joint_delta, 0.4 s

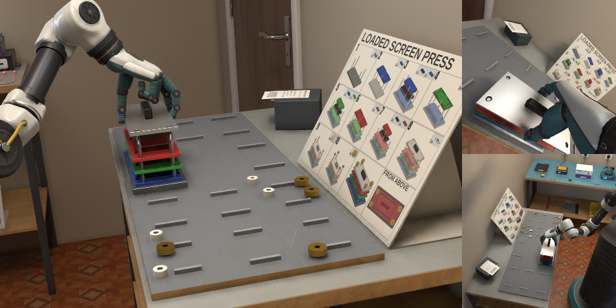R joints 5 14 121 -15 -101 46, 400 -361 996, 0 0 -100, 64 -77 0, 84, tips 15 -2 125, 24 98 126, 7 98 125, -10 43 56, -22 42 51. Torso joints 442. Base. Camera -659 -1096 1327, 84 44 -32, 44 -89 -7

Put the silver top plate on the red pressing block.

R497499497499506502485t502534499i499483502m500483499r500500500l501499501 B500500500
